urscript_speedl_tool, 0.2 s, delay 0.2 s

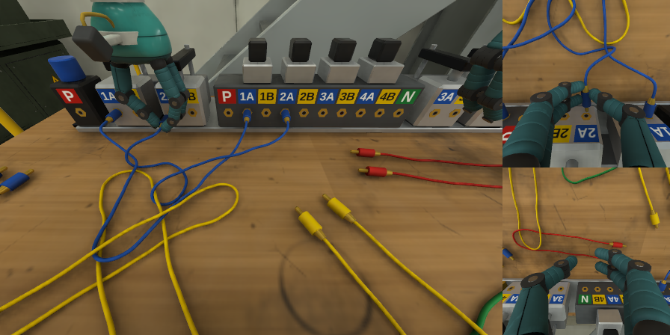R 277 80 190, 0 100 -1, -100 0 -6, 25, tips 0 -22 146, 12 21 146, -12 21 147. L -151 148 276, -1 100 -1, -100 -1 7, 6, tips 0 12 144, 12 -10 146, -12 -12 146. Base. Head 0 43. Camera 203, 0 68 73, 100 0 0

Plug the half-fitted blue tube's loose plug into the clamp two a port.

speedl(in_tool([0.000, 0.000, 0.000, 0.00, 0.00, 0.00]), a=5) # right
rq_move(203) # right
set_thumb([0.000, 0.000, 0.000]) # right
set_index([0.000, 0.000, 0.000]) # right
set_middle([0.000, 0.000, 0.000]) # right
speedl(in_tool([-0.027, 0.003, 0.001, 0.00, 0.00, 0.10]), a=5) # left
rq_move(255) # left
set_thumb([0.000, 0.000, 0.000]) # left
set_index([0.000, 0.000, 0.000]) # left
set_middle([0.000, 0.000, 0.000]) # left
set_base([0.000, 0.000, 0.00])
set_head([0.00, 0.00])
